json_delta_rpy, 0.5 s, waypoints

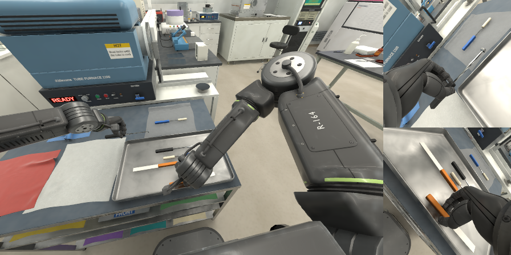R 326 -22 19, -19 -5 -98, 95 24 -20, 22, tips 13 22 104, 18 56 105, 3 57 105, -10 58 102, -23 59 92. L 542 208 91, -1 0 -100, -98 19 0, 8, tips 13 -27 104, 18 -49 105, 3 -46 105, -10 -44 103, -23 -44 92. Base. Camera 132 -14 504, 68 -13 -72, -19 -98 0

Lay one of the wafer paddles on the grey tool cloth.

{"right": {"position": {"x": -1.0, "y": -0.4, "z": -2.9}, "rotation": {"roll": -0.2, "pitch": 0.4, "yaw": 0.0}, "grip": 0.13, "thumb": {"thumb_x": 0.1, "thumb_y": 5.8, "thumb_z": 0.0}, "index": {"index_x": -0.1, "index_y": -4.3, "index_z": 0.7}, "middle": {"middle_x": 0.1, "middle_y": -7.7, "middle_z": -0.1}, "ring": {"ring_x": 0.0, "ring_y": -8.4, "ring_z": 0.0}, "little": {"little_x": -0.1, "little_y": -9.5, "little_z": 0.0}}, "left": {"position": {"x": 0.2, "y": 0.1, "z": 0.2}, "grip": 0.00, "thumb": {"thumb_x": -2.4, "thumb_y": -15.0, "thumb_z": -5.0}, "index": {"index_x": -0.4, "index_y": 6.0, "index_z": -2.0}, "middle": {"middle_x": 0.4, "middle_y": 6.7, "middle_z": -3.6}, "ring": {"ring_x": 0.6, "ring_y": 2.3, "ring_z": -0.8}, "little": {"little_x": -0.1, "little_y": -0.8, "little_z": 0.0}}}
